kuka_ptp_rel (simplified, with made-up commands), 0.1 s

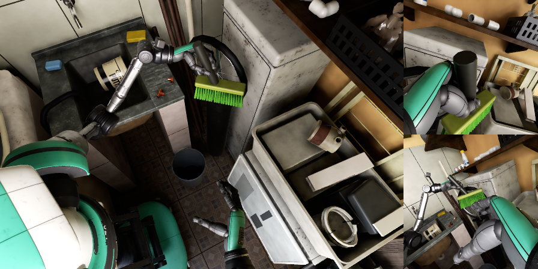R joints 31 40 -15 119 -73 58 -158, 406 -37 1167, -37 85 -37, 82 49 29, 96, tips 15 -12 123, 21 106 124, 4 106 125, -13 107 122, -28 104 102. L joints 33 42 14 102 61 -67 47, 586 366 1202, 51 -68 -52, -85 -49 -19, 15, tips 16 -26 124, 22 -52 125, 4 -61 124, -12 -57 121, -28 -56 109. Torso joints 295. Camera 356 -141 1820, 15 41 -90, 92 -38 -2

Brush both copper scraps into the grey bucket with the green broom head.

L: PTP_REL {A1 -3.13, A2 0.28, A3 3.88, A4 0.61, A5 0.93, A6 -0.32, A7 -1.43}
L: GRIP(0.9)
